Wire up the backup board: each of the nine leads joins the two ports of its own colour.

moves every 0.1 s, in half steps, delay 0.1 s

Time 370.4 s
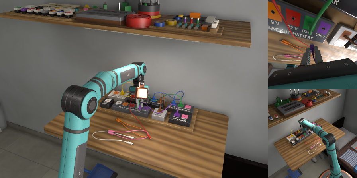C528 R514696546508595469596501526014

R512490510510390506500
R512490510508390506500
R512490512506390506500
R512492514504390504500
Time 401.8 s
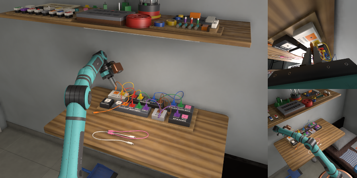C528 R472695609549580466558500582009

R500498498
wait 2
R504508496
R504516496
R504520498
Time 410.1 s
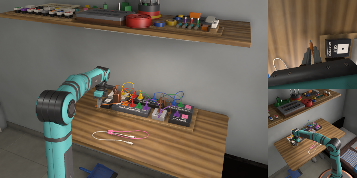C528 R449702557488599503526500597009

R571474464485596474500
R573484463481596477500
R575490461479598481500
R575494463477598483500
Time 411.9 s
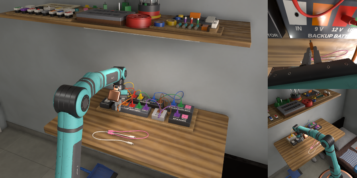C528 R479706550497593462600500493009

R501494518
R503494524
R503492522
R503490516
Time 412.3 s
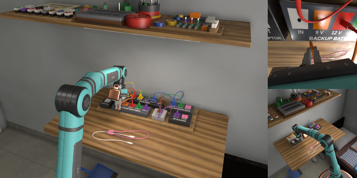C528 R479705554497592462600500493010

R500486514
R501486516
R503486518
R502488506
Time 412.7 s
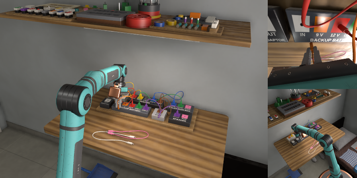C528 R479703556497592462600500493010

R502486494
R500472488
R500460488
R500464494
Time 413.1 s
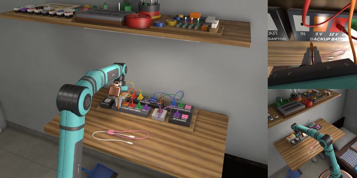C528 R479700556497593462600500493010

hold
hold
hold
hold
R506492502502488500490
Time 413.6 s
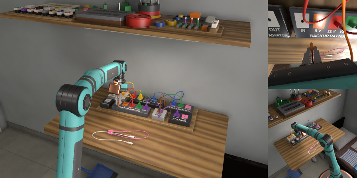C528 R480698556497592462600500493010

R514486508504474500500
R529478521504454500500
R539476533502440500500
R547482542496436498500
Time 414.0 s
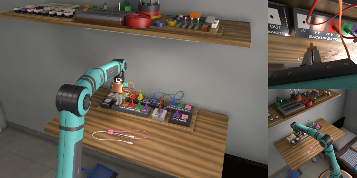C528 R483695558504593464599500513009

R550492546492440496500
R541504539490458494500
R531514529494474496500
R516514513
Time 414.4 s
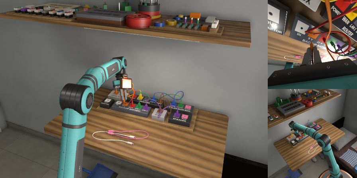C528 R490695565516591462592500539009

hold
hold
hold
R502508502
R504518506
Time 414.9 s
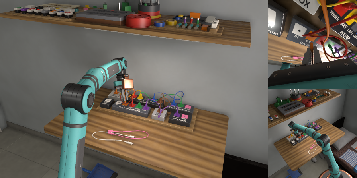C528 R491697566517591462591500542009

R504520512
R503514518
R499504524
R497498524
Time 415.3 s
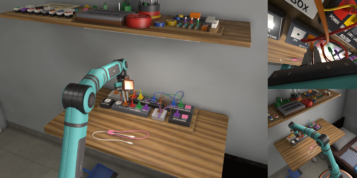C528 R492700568517591462591500542009

R497496518
hold
R500496496
R501496484
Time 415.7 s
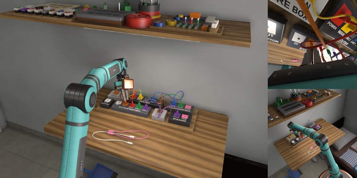C528 R491700572517591462591500542009

hold
R502496488
hold
hold
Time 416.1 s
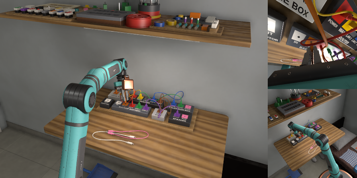C528 R491700570517591462591500542009

R502502496
R502506494
R502514494502498500500
R502522494
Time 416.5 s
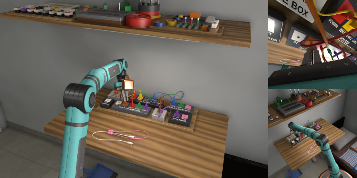C528 R491700570517591462591500542009

R504528494
R504532494500500502500
R504532494
R504520494
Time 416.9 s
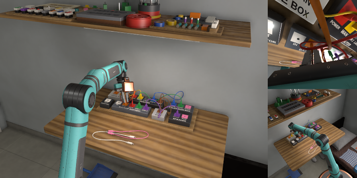C528 R491703570517592464591500542009

R502508496
R502496498498500498500
R502492498
hold
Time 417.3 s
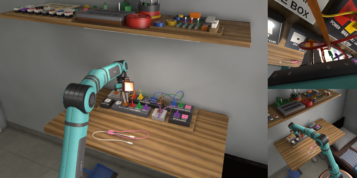C528 R491703570517591463591500542009

hold
hold
R502492496500500500510
R502492496500500500509
hold
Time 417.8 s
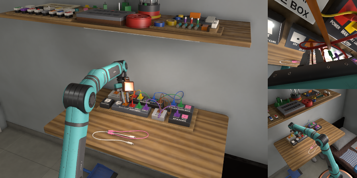C528 R492702570517591463591500542019

hold
R498486502
R496466508
R492432514506500502500
R491398518512500504500
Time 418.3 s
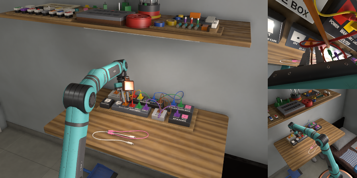C528 R491699571517591463591500542018

R489370520518500507500
R489354520522498511500
R490360512524486513508
R494378494525466515500
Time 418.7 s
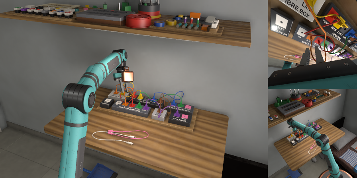C528 R490682574514594470591500542018

R497408474522444513500
R501440460518428513500
R504466450514418514500
R506482446510414514500
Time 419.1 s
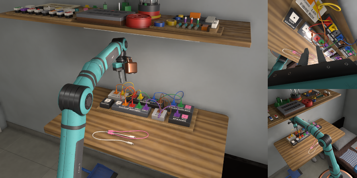C528 R489665571511599487573500568026

R508492440508408514500
R506498434506404514500
R508504430504398512500
R506510430504396512500
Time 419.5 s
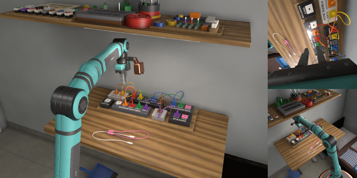C528 R490664562507600497528501596026

R508516430502394510500
R508520430500394508500
R508524432498396506500
R508526434498400504500
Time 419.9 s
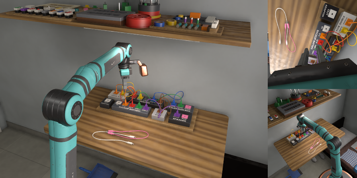C528 R491666552502600501476500597026

R506526442498412502500
R504522454500432502500
R503516464500450500500
R503514474500462500500
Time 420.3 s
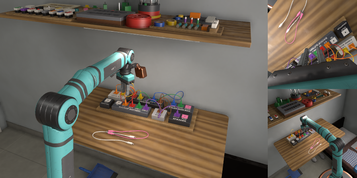C528 R492671541500600500428500570026

R503514472500460500500
R503520462500446500500
R504530450500428500500
R506536440500410500500
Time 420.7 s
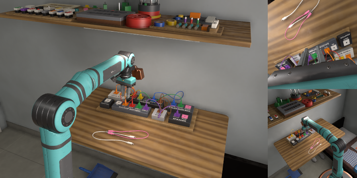C528 R492674538500600500415500553026

R508542434498400500500
R508542432498396500500
R508544432496394500500
R508544430496394498500
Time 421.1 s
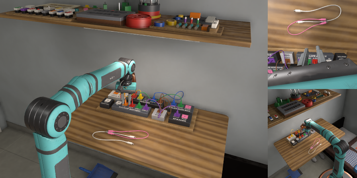C528 R493681528500600499400500502026

R508544430496394498500
R508544430496394498500
R508544430496394496500
R508548430496394496500
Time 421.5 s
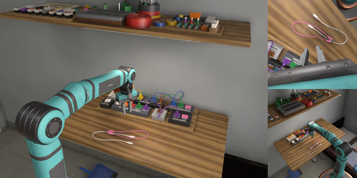C528 R495689515502600498421500439026

R508558434498402496500
R508574442498412496500
R508580456498434496500
R505576472498458498500
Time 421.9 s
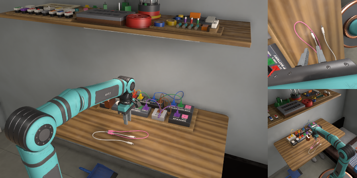C528 R496698505505600498460501408026

R504556486500480498500
hold
hold
hold
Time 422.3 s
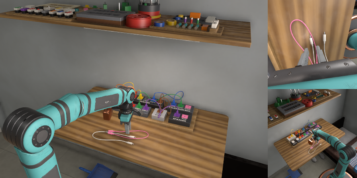C528 R497709502507600499478500402026

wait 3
R498498500
hold
hold
R520504505
R540508511
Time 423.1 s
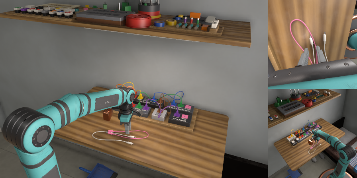C528 R497709502507600499478501402026

R563514516
R571518518500502500500
R569520516
R559524514
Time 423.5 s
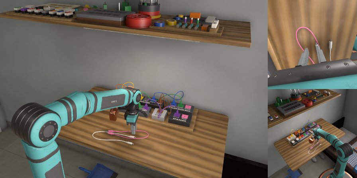C528 R508712505507600499477500403026

R540530509
R520534501
R504526488
R493514474
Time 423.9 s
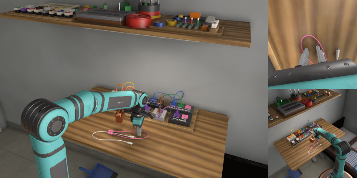C528 R513717506507600499477500403026

R489502464
R485498459
R481498467
R477498479
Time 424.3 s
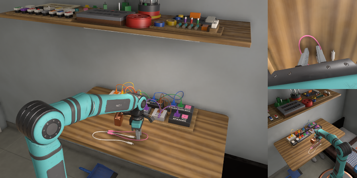C528 R511718500507600499477501403026

R470498493
R464498501
R462498507
R460498509
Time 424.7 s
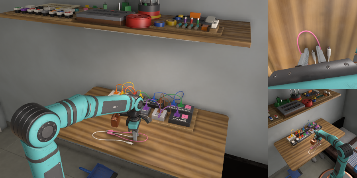C528 R506718500507600499477501403026

R462498509
R464498507
R474498505
hold
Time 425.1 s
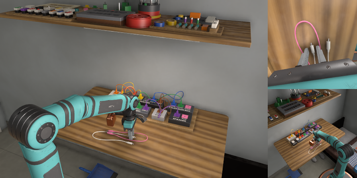C528 R500718502507600499477500403026

hold
hold
R500498498500500500474
hold
hold
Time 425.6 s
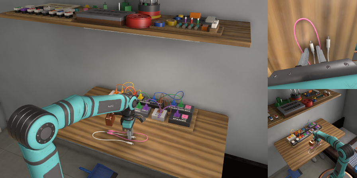C528 R500718502507600499477500403018

hold
R498488498
R498472498
R498456500
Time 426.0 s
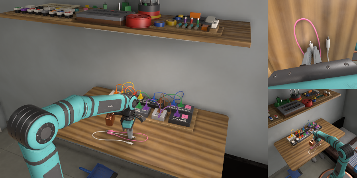C528 R500718502507600499477500403009

R500452500
R500460500
R500476498
hold
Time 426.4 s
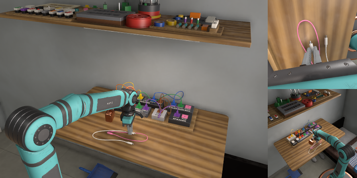C528 R500711502507600499477500403009

hold
hold
R490478512500490502508
R479458529500476506500
R460436559500450512500
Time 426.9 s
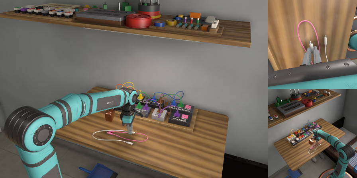C528 R500710502507600499478500402009

R443432584501428518500
R428444607497410524508
R418464619495400528500
R414482625489396528500
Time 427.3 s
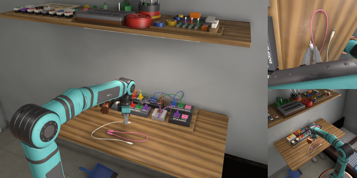C528 R492700514499600500512500401010

R414492627485394529500
R420500623481400527500
R432512616479408525500
R459536601479432521500
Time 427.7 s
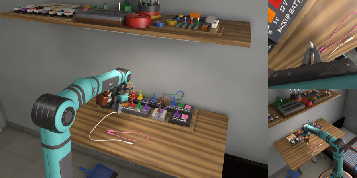C528 R479698535487598487566499425010

R487554585479458519500
R508556560480482513500
R515542541486494508500
R517516529492498504500
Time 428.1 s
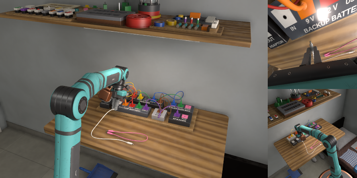C528 R474705550482594470586500449010

R515496522
R513484520
R511478518
R513478522502500500508
